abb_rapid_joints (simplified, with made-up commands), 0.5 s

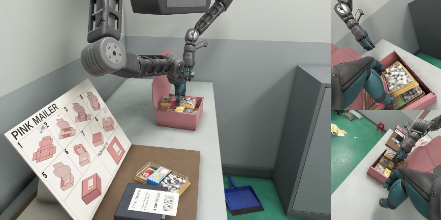R joints -47 87 -25 135 -119 33 107, 85 -279 950, 7 -13 -99, -42 89 -15, 31, tips 15 24 124, 21 70 125, 3 69 125, -13 71 122. L joints -28 33 -80 117 -40 -46 29, -35 -46 916, 1 -2 -100, -44 90 -2, 66, tips 16 -6 124, 21 -87 125, 4 -86 125, -13 -83 122. Torso joints 577. Base. Camera -717 851 1358, 60 -69 -40, -75 -66 1
T_ROB_R: MoveAbsJ [-47.2,86.9,-24.9,134.6,-119.2,33.4,107.1], v10, fine, tool0;
T_ROB_R: g_MoveTo 31.1;
T_ROB_R: Set_thumb [15.0,23.7,124.2];
T_ROB_R: Set_index [20.8,70.2,125.0];
T_ROB_R: Set_middle [3.5,69.5,125.2];
T_ROB_R: Set_ring [-12.8,71.0,121.6];
T_ROB_L: MoveAbsJ [-27.6,33.3,-80.0,117.1,-39.8,-45.6,29.2], v10, fine, tool0;
T_ROB_L: g_MoveTo 65.7;
T_ROB_L: Set_thumb [15.6,-5.6,124.2];
T_ROB_L: Set_index [21.0,-86.6,125.4];
T_ROB_L: Set_middle [4.1,-85.9,125.3];
T_ROB_L: Set_ring [-12.9,-83.3,121.5];
Set_torso [576.7];
Set_base [0.0,0.0,0.0];

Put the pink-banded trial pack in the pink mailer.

T_ROB_R: MoveAbsJ [-47.1,86.6,-24.9,134.4,-119.2,33.6,106.9], v10, fine, tool0;
T_ROB_R: g_MoveTo 30.9;
T_ROB_R: Set_thumb [15.3,23.1,123.9];
T_ROB_R: Set_index [20.7,69.6,124.9];
T_ROB_R: Set_ring [-12.7,71.5,122.1];
T_ROB_L: MoveAbsJ [-25.0,30.5,-79.1,106.1,-41.9,-38.7,35.1], v150, fine, tool0;
T_ROB_L: g_MoveTo 61.7;
T_ROB_L: Set_thumb [14.8,-8.8,124.2];
T_ROB_L: Set_index [21.1,-84.8,125.5];
T_ROB_L: Set_middle [4.1,-85.6,125.2];
T_ROB_L: Set_ring [-12.6,-81.5,121.3];
Set_base [0.0,0.1,0.0];
